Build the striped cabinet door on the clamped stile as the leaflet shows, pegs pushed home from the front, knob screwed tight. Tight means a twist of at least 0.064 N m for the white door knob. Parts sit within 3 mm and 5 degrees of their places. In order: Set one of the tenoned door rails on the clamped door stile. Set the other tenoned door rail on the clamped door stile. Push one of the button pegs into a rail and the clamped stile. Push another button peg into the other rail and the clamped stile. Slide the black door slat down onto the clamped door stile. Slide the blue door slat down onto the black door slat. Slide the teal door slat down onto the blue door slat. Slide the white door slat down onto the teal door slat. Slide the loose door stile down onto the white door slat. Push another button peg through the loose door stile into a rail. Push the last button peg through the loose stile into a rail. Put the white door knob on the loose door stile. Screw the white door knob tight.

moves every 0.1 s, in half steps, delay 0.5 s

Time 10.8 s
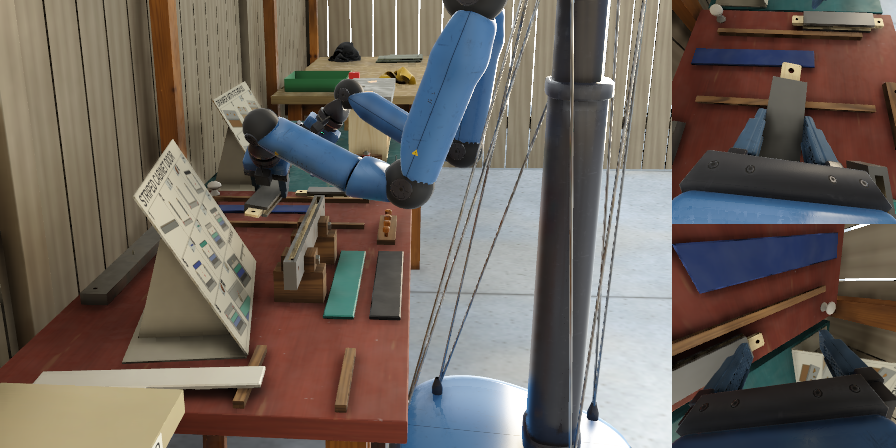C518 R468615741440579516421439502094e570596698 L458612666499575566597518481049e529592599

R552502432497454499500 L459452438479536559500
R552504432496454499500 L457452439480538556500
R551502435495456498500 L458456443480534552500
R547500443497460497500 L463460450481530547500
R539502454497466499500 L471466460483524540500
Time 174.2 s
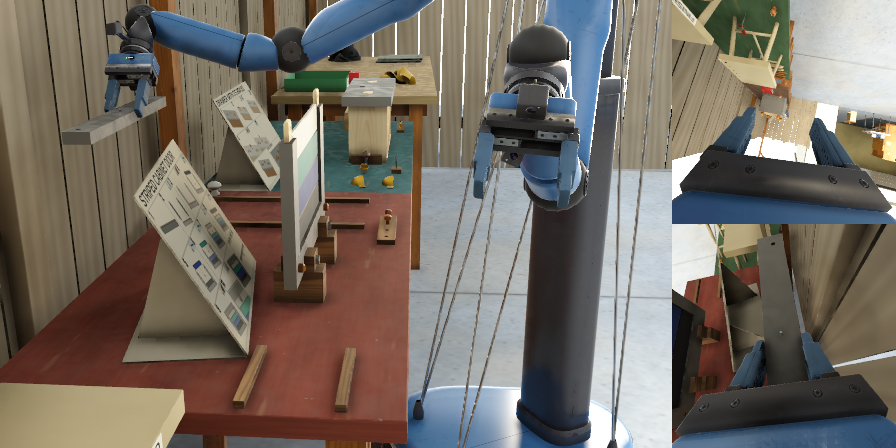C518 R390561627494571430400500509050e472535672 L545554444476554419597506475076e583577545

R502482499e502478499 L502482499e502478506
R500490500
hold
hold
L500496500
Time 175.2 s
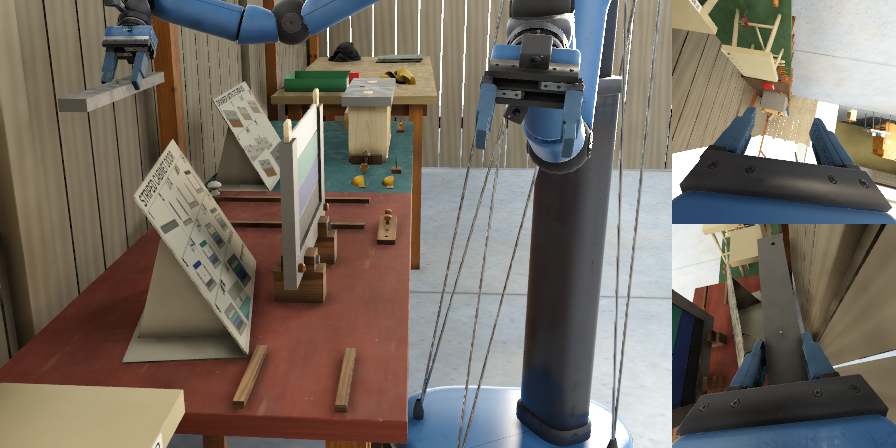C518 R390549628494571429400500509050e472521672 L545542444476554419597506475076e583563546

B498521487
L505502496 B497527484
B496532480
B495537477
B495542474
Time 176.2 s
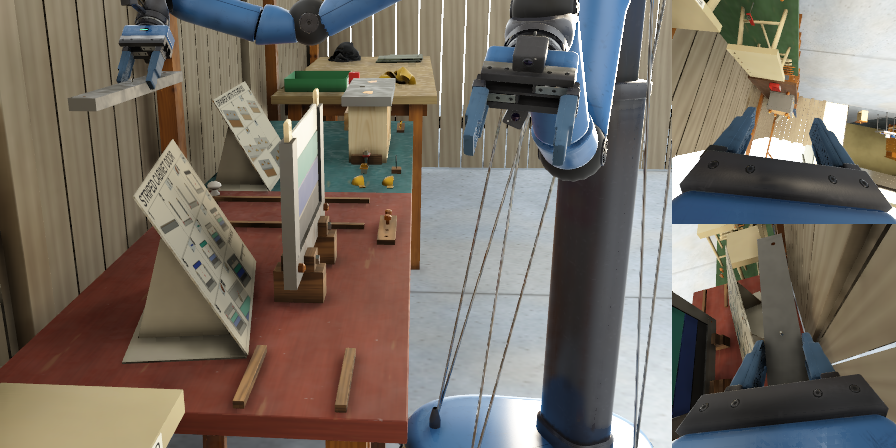C518 R398548628488571430401500516050e484521666 L539541433470554421594506468076e585563532

B493559463
B494558464
B494558464
B494557464
B494555465
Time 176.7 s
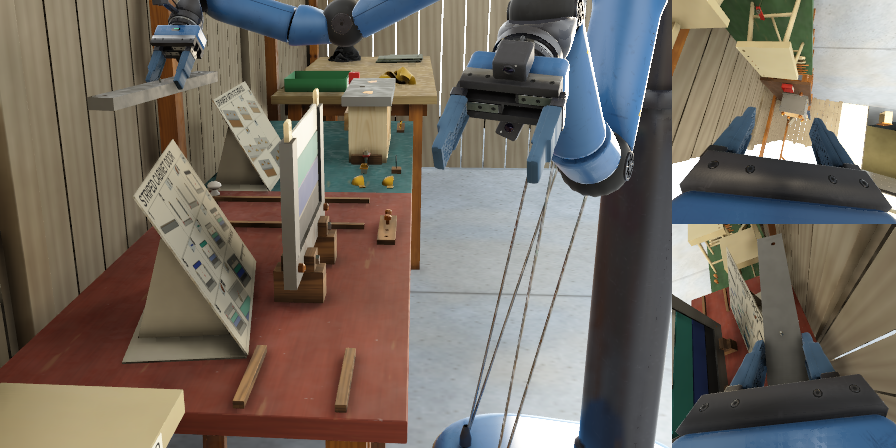C518 R413548627480571432404500528050e502521654 L529541417460554425590506456076e586563509

B494553467
B494549470
B495545472
B495540475
B495535478
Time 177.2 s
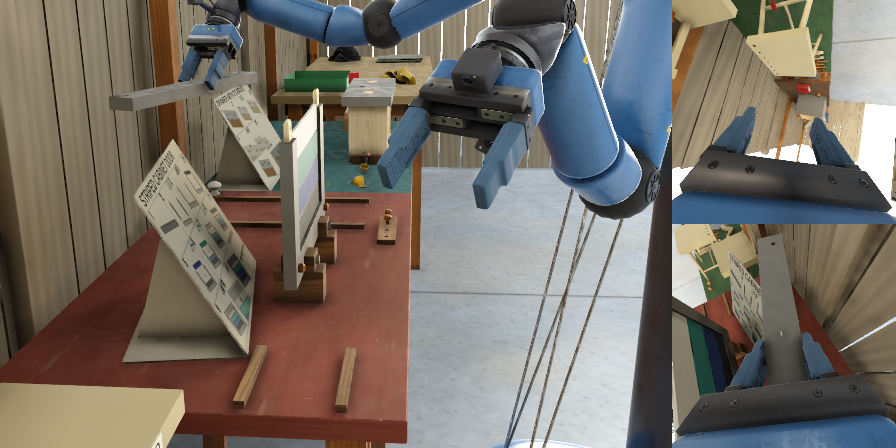C518 R429548623471571436409500541050e521521638 L514541399450554432583506444076e584563483

B496529482
B497524485
B498518489
B499511493
hold
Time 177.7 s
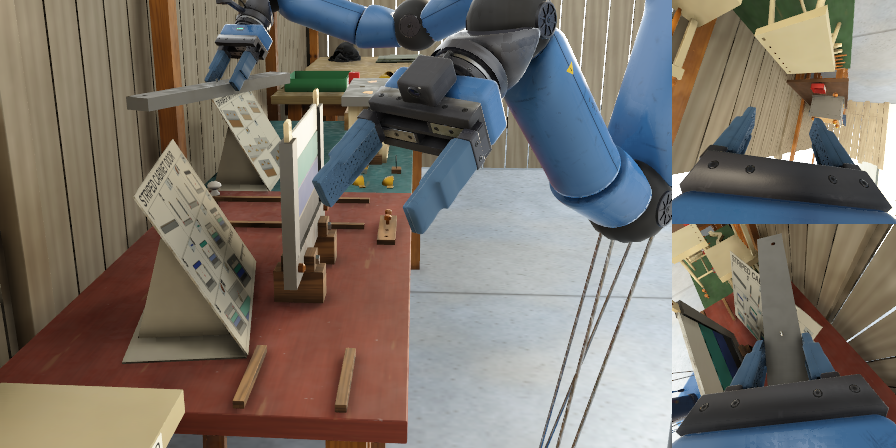C518 R441548619463571439414500552050e535521623 L501542386443554438576506435076e580563462

hold
hold
hold
hold
hold
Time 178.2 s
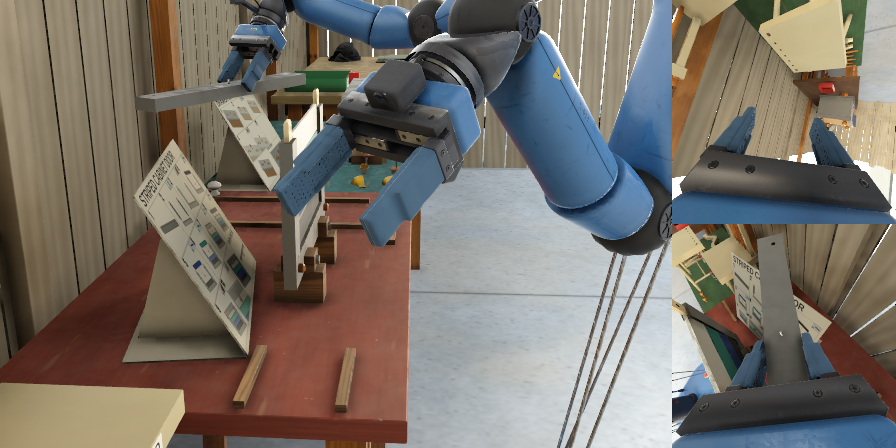C518 R447548616460571441417500556050e540521616 L494542380440554441573506431076e577563452

hold
hold
hold
R503500501504498501500 L497498510500502500500
R505500496510494503500 L492498520499506498500
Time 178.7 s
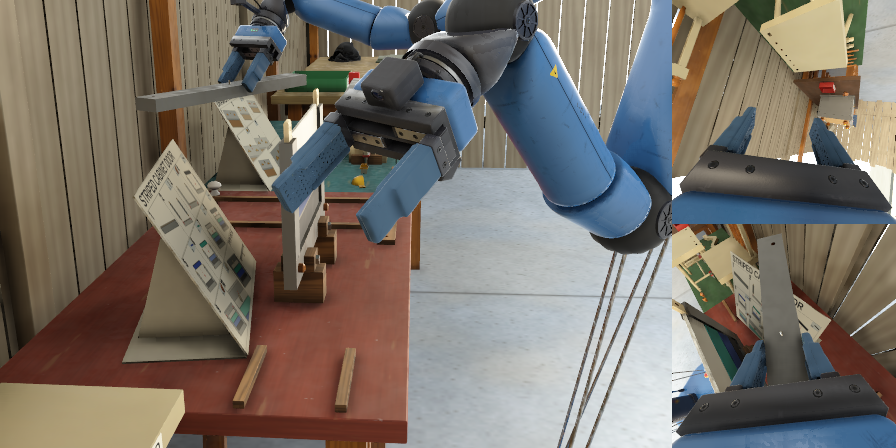C518 R447549617460570441417500556050e541521616 L494541381440554441572506431076e577563452

R508502493518490504500 L484498540501514497500
R512502492527486505500 L478496557501520496474
R516502492536480506500 L471494580500526494500
R518502491545474507500 L464494602502532493500
R520500491551472507500 L461494618502538493500
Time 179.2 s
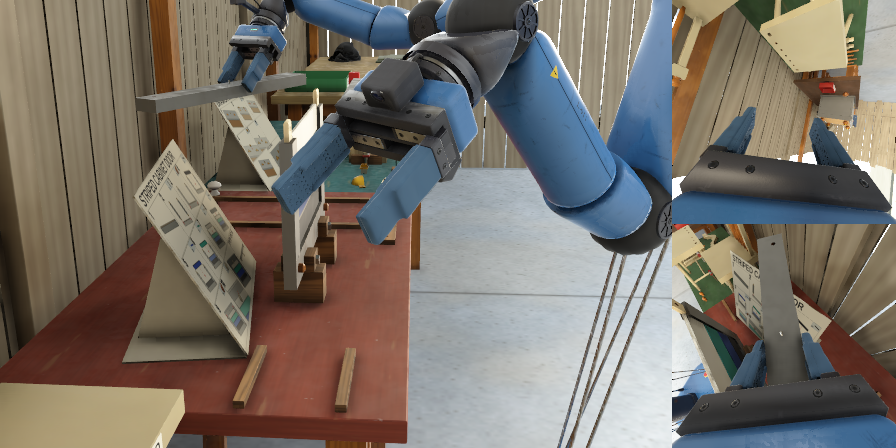C518 R447549617461571442417499555050e540521616 L494541382439554441572506431076e577563452

R522496490556472508500 L461494629501542491500
R524496489558470507500 L461494633501544491500
R522494490558470507500 L462492632502546493500
R521494488560470506500 L463492634502546493500
R523494487561470504500 L463492634502544493500
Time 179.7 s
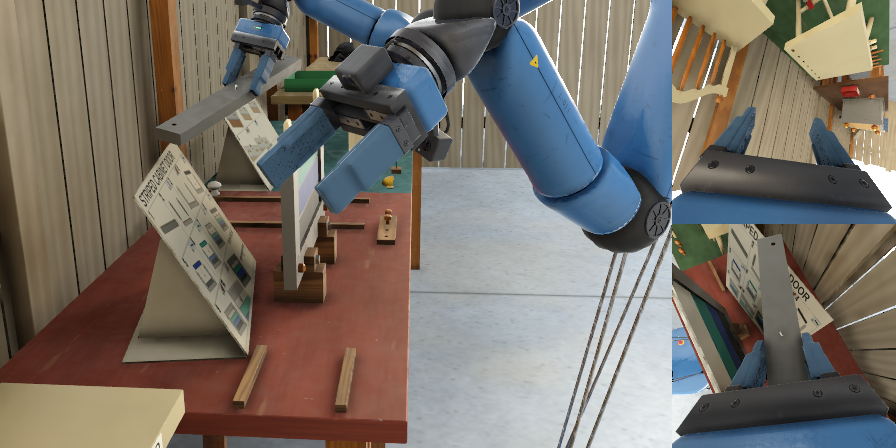C518 R450550615465585460409481538050e541526610 L487540400431557455557503418076e576563456

R523494487563470503500 L463492634502544493500
R524492489565468502500 L465492634500544494500
R528490488565468502500 L468490635501544496500
R529488487564468500500 L470490636501544496500
R529484485564468500500 L474490635501544496500
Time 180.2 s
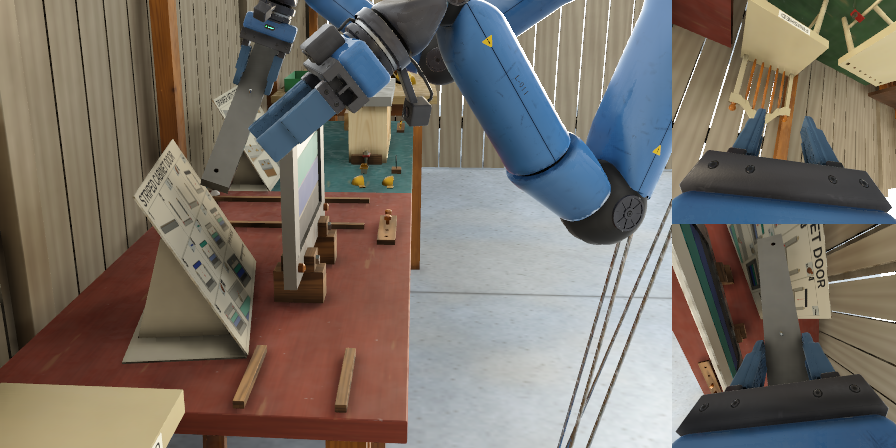C518 R456549612466594501406466496050e543535596 L477539437423562485519500402050e571563462

R528482484561470499500 L476490634501542496500
R526482484561470499500 L479490637501542496500
R524482483559470498500 L481490636499542496500
R522482479559470498500 L482490634499542496500
R522480479559470498500 L482490634499542496500
